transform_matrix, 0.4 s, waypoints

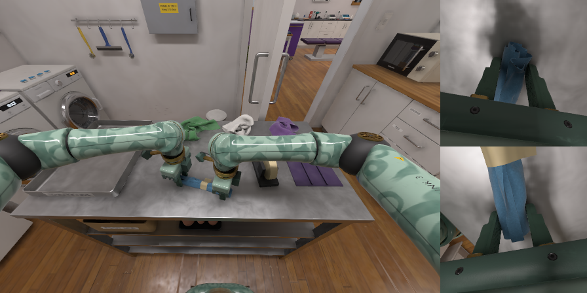R 410 -15 12, 0 0 -100, 96 -29 0, 34. L 460 140 12, 0 0 -100, 96 -27 0, 34. Base. Head 0 45. Camera 162 0 478, 71 0 -71, 0 -100 0
right matrix: 0.286 0.958 -0.003 0.410 0.958 -0.286 0.003 -0.015 0.002 -0.004 -1.000 0.012; gripper: 0.034
left matrix: 0.267 0.964 -0.001 0.460 0.964 -0.267 0.000 0.140 -0.001 -0.001 -1.000 0.012; gripper: 0.034
base: 0.000 0.000 0.000
head: 0.000 0.786

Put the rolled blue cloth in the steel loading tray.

right matrix: 0.278 0.961 -0.004 0.410 0.961 -0.278 0.003 -0.015 0.002 -0.005 -1.000 0.011; gripper: 0.030
left matrix: 0.267 0.964 -0.011 0.460 0.964 -0.267 0.000 0.140 -0.003 -0.010 -1.000 0.011; gripper: 0.028
head: -0.001 0.786
